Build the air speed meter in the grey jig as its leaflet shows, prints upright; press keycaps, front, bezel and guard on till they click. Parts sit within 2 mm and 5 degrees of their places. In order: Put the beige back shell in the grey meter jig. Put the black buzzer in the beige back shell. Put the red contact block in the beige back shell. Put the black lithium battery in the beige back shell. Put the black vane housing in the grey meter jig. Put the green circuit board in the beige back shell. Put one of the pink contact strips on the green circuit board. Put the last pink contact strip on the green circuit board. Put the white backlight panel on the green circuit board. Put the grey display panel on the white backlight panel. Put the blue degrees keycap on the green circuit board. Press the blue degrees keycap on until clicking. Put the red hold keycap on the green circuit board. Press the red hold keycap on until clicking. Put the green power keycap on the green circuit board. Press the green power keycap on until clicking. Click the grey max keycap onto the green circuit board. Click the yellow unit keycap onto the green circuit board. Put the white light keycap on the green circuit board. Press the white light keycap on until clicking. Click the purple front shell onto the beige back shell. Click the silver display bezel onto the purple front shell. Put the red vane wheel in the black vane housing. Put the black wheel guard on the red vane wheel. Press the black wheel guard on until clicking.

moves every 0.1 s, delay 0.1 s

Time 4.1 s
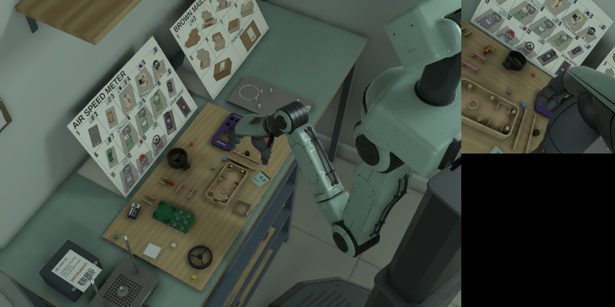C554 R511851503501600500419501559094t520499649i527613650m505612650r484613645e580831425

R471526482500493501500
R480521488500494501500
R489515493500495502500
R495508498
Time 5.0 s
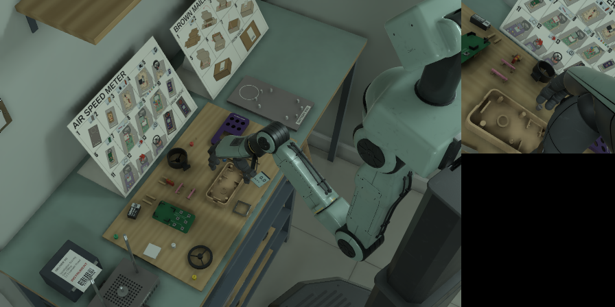C554 R499863495500600500413499550094t520499649i527613650m505612650r484613645e582831423

R498506498
R498510498
R500513499
R500514500
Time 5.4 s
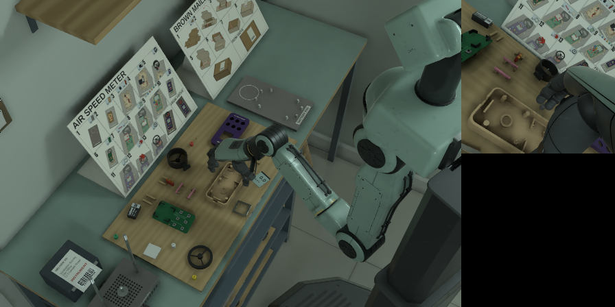C554 R498865495500600500413500550094t520499649i527613650m505612650r484613645e583831422

R500514500
R500511500
R500508500
hold
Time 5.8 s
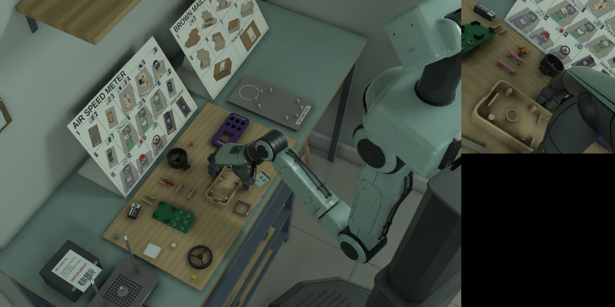C554 R498871495500600500413500550094t520499649i527613650m505612650r484613645e584831421

hold
Rt500502500i500498500m500498500r500498500
Rt500506500i500495500m500494500r500495500
Rt500509500i500492500m500491500r500492500
Rt500510500i500490500m500489500r500490500
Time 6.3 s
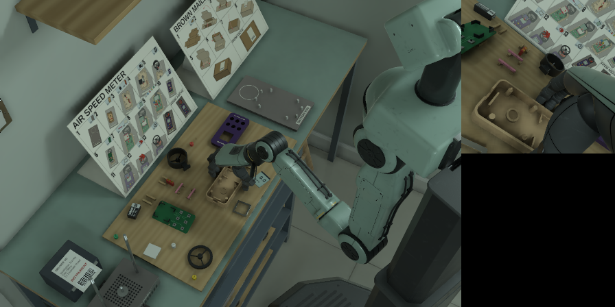C554 R498872495499600500413499550090t520502649i527610650m505611650r484611645e584831421

Rt500511500i500490500m500489500r500490500
R500501500t500512500i500490500m500489500r500489500
Rt500499500i500495500m500501500r500490500
Rt500506500i500499500m500501500r500499500
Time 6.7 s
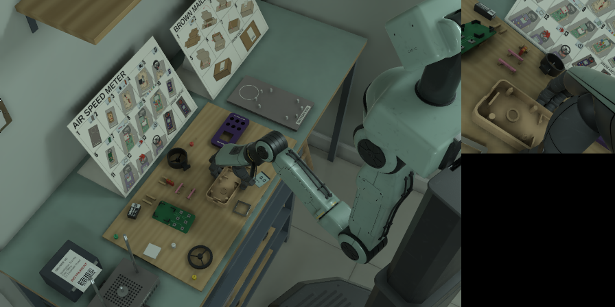C554 R498872495500600500413499550070t520510649i527599650m505599650r484599645e584831421

Rt500513500i500497500m500499500r500500499
Rt500519499i500494499m500496499
R500499500t500517499r500499500
R500486501t500517499i500491500m500494500
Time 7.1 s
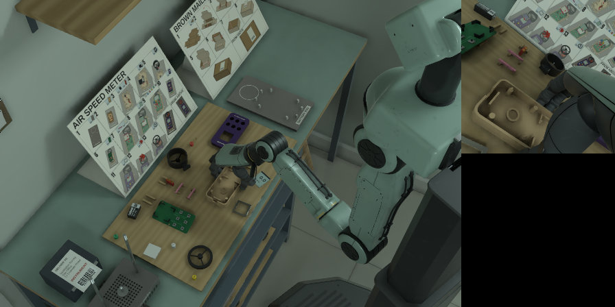C554 R498872494499600500413499550070t520510649i527599650m505599650r484599645e584831421

R500474503500501500500i500490500m500494500
R506477511500506500500
R513487522499513500500
R520494534499519500500
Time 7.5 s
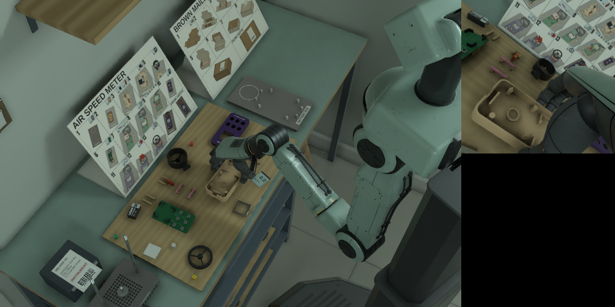C554 R499864497499600500416499553069t520511649i527599650m505599650r484599645e582831422

R524498544500524499500
R526500548501527499500
R527500548501527500500
R527499548501527499500
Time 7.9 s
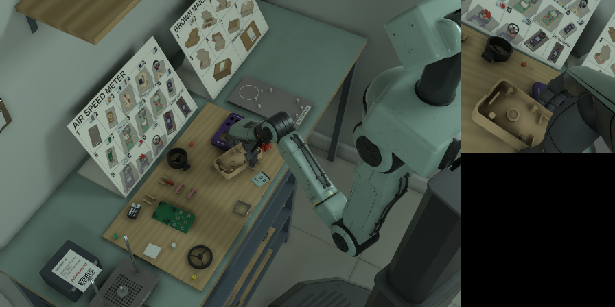C554 R510862515499600499439500579069t520511649i527599650m505599650r484599645e579831426

R527499548501527499500
R527500549501527499500
R527500549501527499500
R527499548501527499500
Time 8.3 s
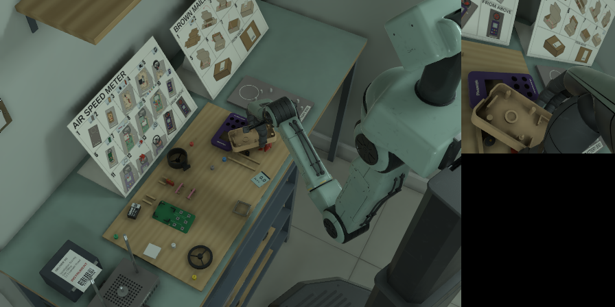C554 R520862533499600499471501596069t520511649i527599650m505599650r484599645e574830436

R527500548501526499500
R526500548501526499500
R526499547501526499500
R523499542501524499500
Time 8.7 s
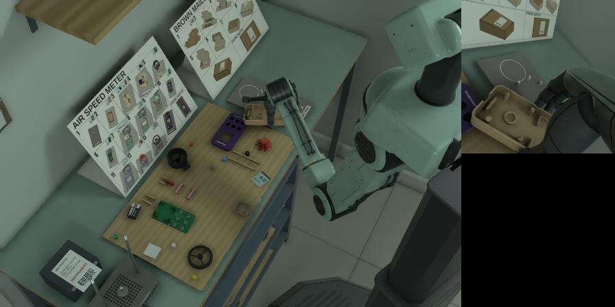C554 R533863555499600499512501599069t520511649i527599650m505599650r484599645e568827451

R519500535501520499500t499517499r501498500
R513504524501513499500
R508506514501508499500
R503505506
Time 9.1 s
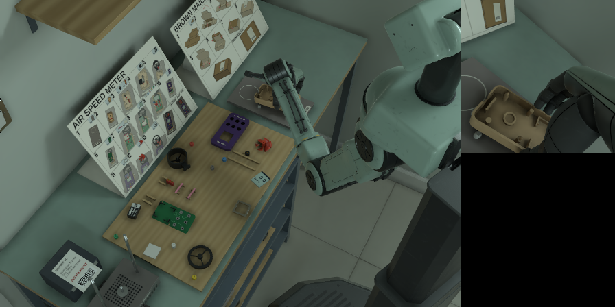C554 R543863573499600499545501589069t519511649i527599650m505599650r484599646e564821465

R500503502
hold
hold
Rt502517499i500491499
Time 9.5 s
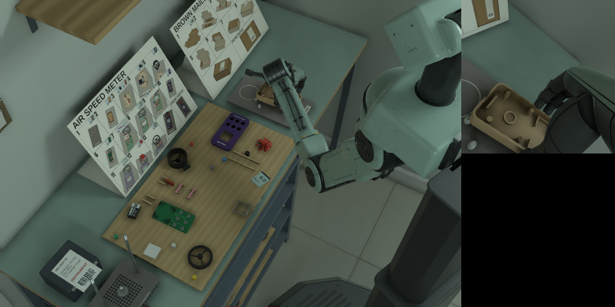C554 R544865575500600500548500588069t518511649i527599650m505599650r485598646e564820466

hold
R500500500
R501499502503500498500
R502498504507501496500
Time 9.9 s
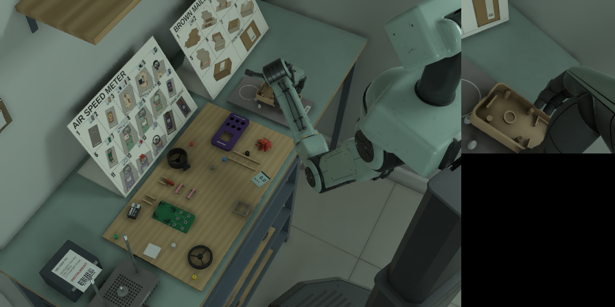C554 R544864575500600501548499588069t519511649i527599650m505599650r485598646e564820466

R503498504508501496500
R503498503508500496500
hold
R500499501
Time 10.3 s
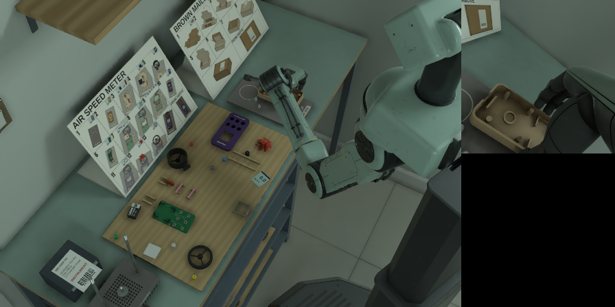C554 R545864577506599512548486587069t519511649i527599650m505599650r485598646e564822463

hold
hold
hold
R500499499
R500496497499500501500
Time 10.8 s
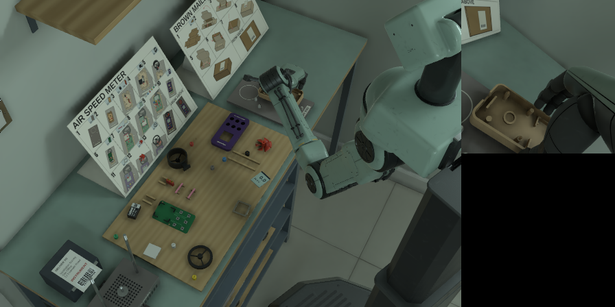C554 R545864577507599512548486587069t520511649i527599650m505599650r485598646e564822463

R499494493498500502500
R498495491496500504500
R498498490494499506500
R499500492495499505500
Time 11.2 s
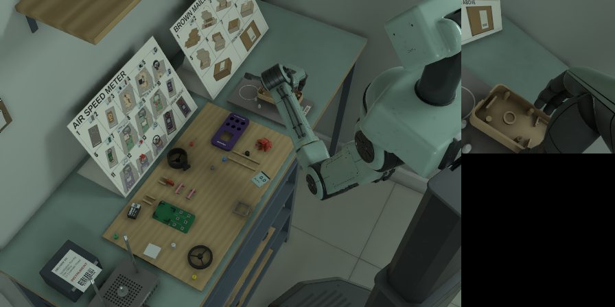C554 R544862574502600508548492587069t520511649i527599650m505599650r485598645e565822462

R500500493497500503500
R500500495
hold
hold
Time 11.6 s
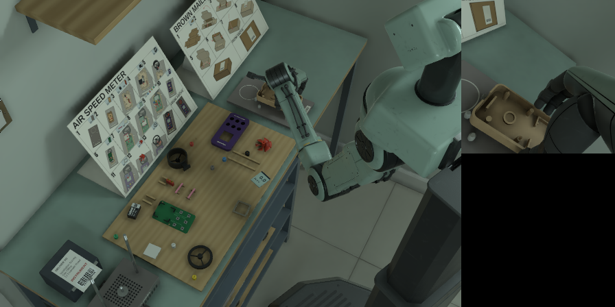C554 R544862571498600504548497588069t520511649i527599650m505599650r485598645e566823461

hold
R500505501
R500509501t502517499r499499500
R500508500
R500505500
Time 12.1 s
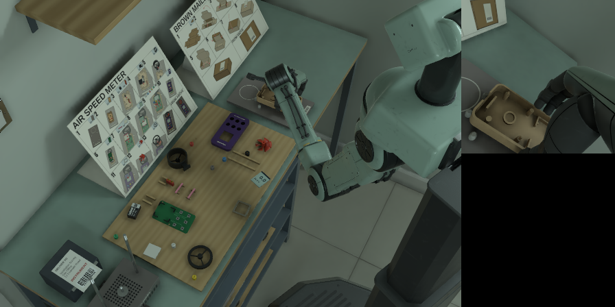C554 R544864571498600504548497588069t520511649i527599650m505599650r484598645e566823461

R500504500
R500504500
R500505500
R500505500
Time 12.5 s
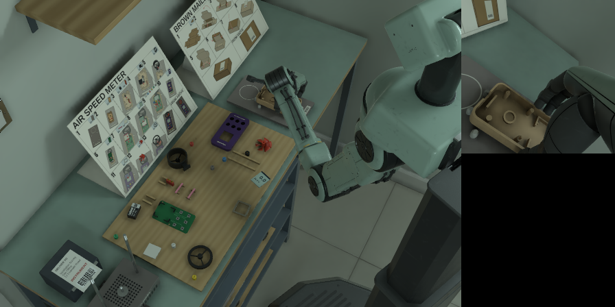C554 R544866571498600504548497588069t520510649i527598650m505599650r484598646e566823461

Ri499492500r500498500
R500502500
R500503500
hold
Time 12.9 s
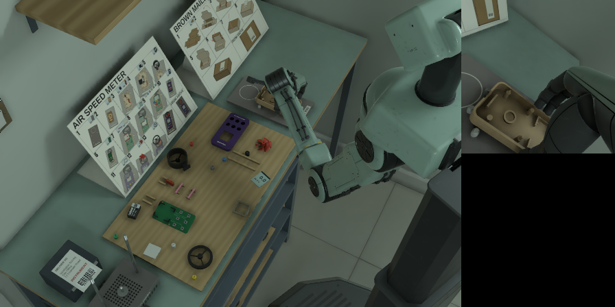C554 R544867571498600504548497588069t520511649i527599650m505599650r484597646e566823461

R500503500
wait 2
R500501501t500509500i500496500m500497499
Rt500499500i500499500m500499500r500499500
Ri500501500m500501500r500501500
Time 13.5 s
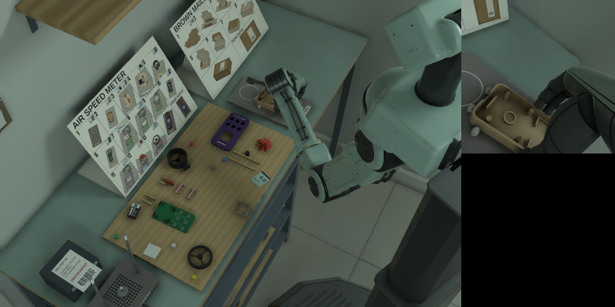C554 R544868571498600504548497588070t520510649i527599650m505599650r484597645e566823461

hold
Rt500501500i500502500m500502500r500502500
Rt500499500m500502500r500502500
Rt500496500i500505500m500505500r500505500
Rt500493500i500507500m500507500r500509500
Rt500496500r500508500
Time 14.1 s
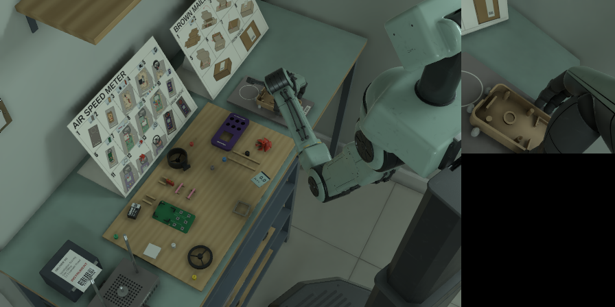C554 R544868571498600504548497588076t520507649i527602650m505602650r483600645e566823461

Rt499500500
R500497500t500502500
R500493500
R500490500
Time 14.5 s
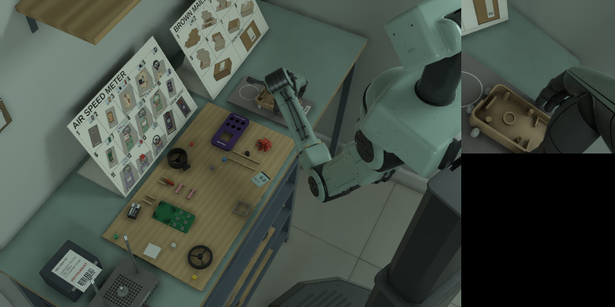C554 R544867571498600504548497588084t519504649i527608650m505607650r483608645e566823461

R500488500
R500489500
hold
hold
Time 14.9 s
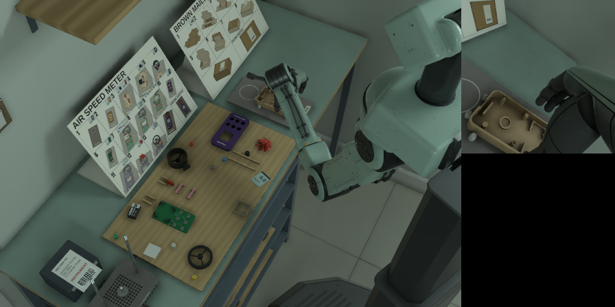C554 R544862571498600504548497588084t520504649i527608650m505607650r483608645e566823461

R500500500
hold
Ri500501500m500499499
Rt500496500i498505500m500485496r500492499
Rt500490500i496512500m501459477r500470490
Rt500485499i494512499m502452456r502448464
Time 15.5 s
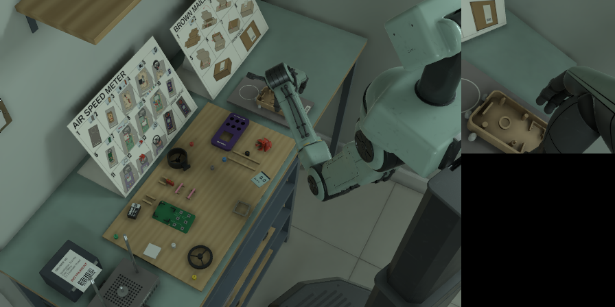C554 R544862571498600504548497588083t520502649i526611650m505596647r483602645e566823461

Rt500487499i495511498m503466452r503455445
Rr503476450
hold
Rm500499493r500499490
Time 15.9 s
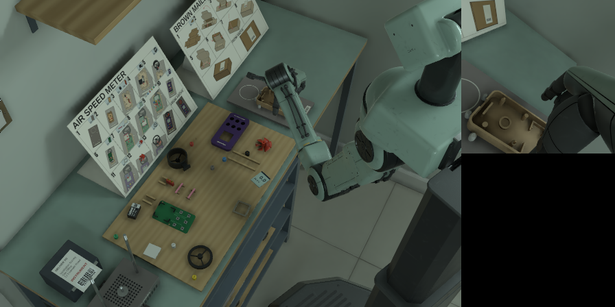C554 R544862571498600504548497588083t520487647i520625648m508552595r486549585e566823461

Rm500500495
R497499496500498500500t500508501i500496501r500500499
R493496488500495500500t500511501i500493502
R487496478499490500500t500512500i500491501
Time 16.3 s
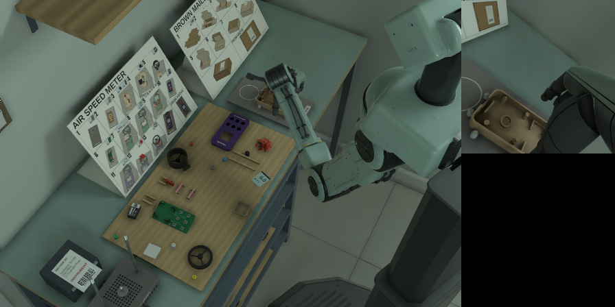C554 R543862570498600504546497589076t520492648i520623649m508552590r486549580e566823461

R481498468499486500500t500511500i500490500
R476500460499482499500t500510500i500490500
R472500455499480499500t500510500i500491500
R470500452499478500500t500510494i499490499
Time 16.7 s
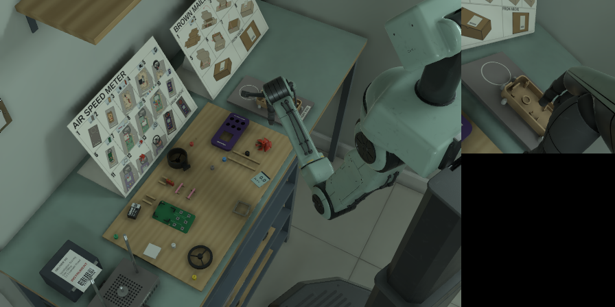C554 R534861554499600503524498597056t520506648i520609650m508552590r486549580e568827450

R470501451498478500500t501511486i500490493
R471501451498478499500t501509485i500490488
R471501453499479499500t501506488i502491485
R475505460499482500500t501506493i502491488
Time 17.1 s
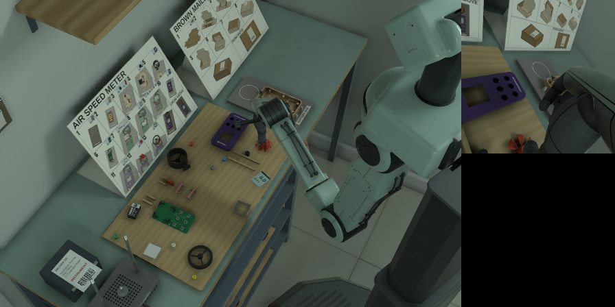C554 R522861535500600501495498600036t521519636i520596643m508552590r486549580e573830435

R482513471498487500500t501508496i502491493
R490516484498492500500t501510498i502491497
R496512494
R499506499i500495500
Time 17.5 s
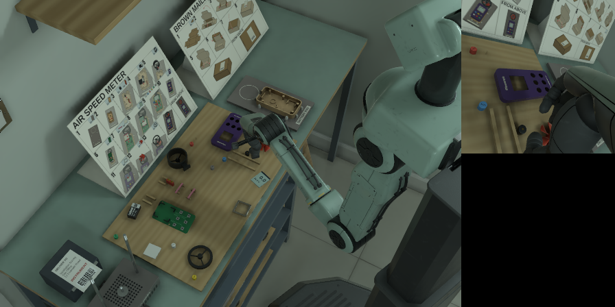C554 R514866522501600500474500597018t522530629i523583630m508552590r486549580e577831428

R500503500t500501500i500496500
hold
Rt500501500i500499500
Rt500500499i500498499
R498501500t500499500i500500501
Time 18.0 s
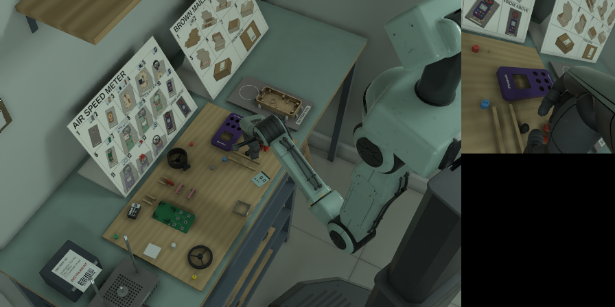C554 R514867522500600500474500597013t522533629i523578630m508552590r486549580e578831428

R494504499t500501500i500499500
R493507498t501507498i501495498m500500497r500500497
R496509499t500501500i500501500m500501500r501500500
R499509500t500500501i500502501r500500501
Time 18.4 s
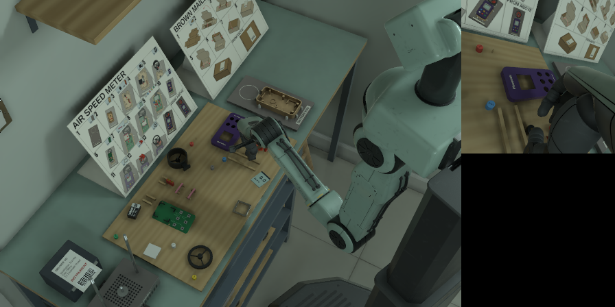C554 R512870521500600500474500597008t523537627i524575629m508552588r486549578e577831428

R501510500
R501509500
R500508500
R500506500
